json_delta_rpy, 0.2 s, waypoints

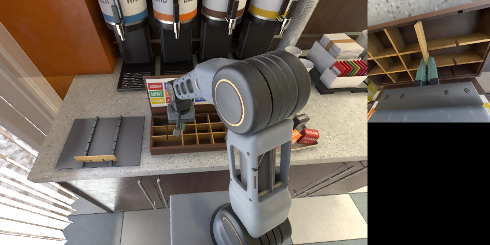R 428 141 75, -3 -1 -100, 0 100 -1, 3. Base. Head -4 53. Camera 14 161 645, 60 -4 -80, -7 -100 0

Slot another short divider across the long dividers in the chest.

{"arm": {"position": {"x": 0.4, "y": 1.6, "z": -12.7}, "rotation": {"roll": -0.2, "pitch": -2.0, "yaw": -0.5}, "grip": 0.00}}
